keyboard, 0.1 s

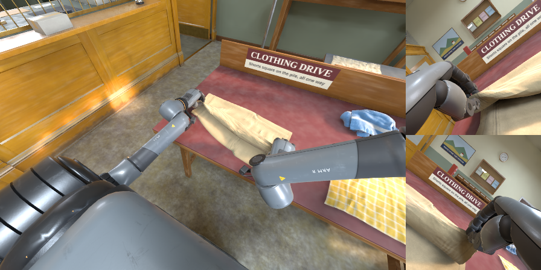R 268 495 329, 30 80 53, 40 -60 69, 0, tips 18 47 120, 24 54 124, 6 58 124, -13 51 121. L -12 523 628, 30 81 51, -41 59 -69, 0, tips 18 -44 121, 25 -61 125, 6 -60 125, -13 -54 121. Base. Head 31 51. Camera 584, 0 78 63, 100 0 0

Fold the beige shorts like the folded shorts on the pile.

R> a1 f7 s3 i1 l1 L> a1 f2 s2 i1 l1 x1
